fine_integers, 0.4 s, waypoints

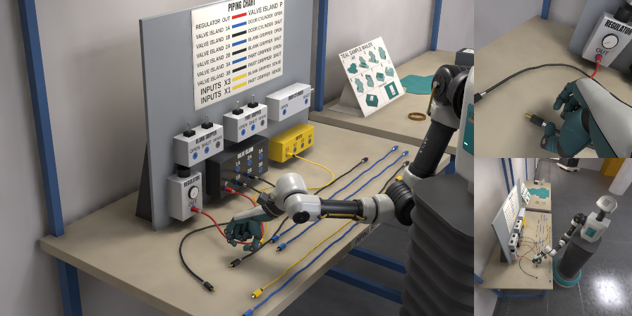R 525 -308 36, 29 22 -93, 62 -79 0, 12, tips 18 28 107, 17 67 108, 6 43 74, -10 40 66, -21 39 59. Base. Camera 909 1140 963, -23 -89 -40, -97 25 -1
52504,-30767,3634,-28145,-9708,-5268,1197,1756,2787,10666,1738,6658,10803,645,4310,7417,-957,4014,6594,-2127,3906,5937,0,0,0

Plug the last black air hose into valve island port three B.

53992,-29515,-645,-28670,-8584,-5251,1194,1746,2792,10666,1736,6648,10805,646,4321,7354,-958,4015,6607,-2107,3908,5940,0,0,0
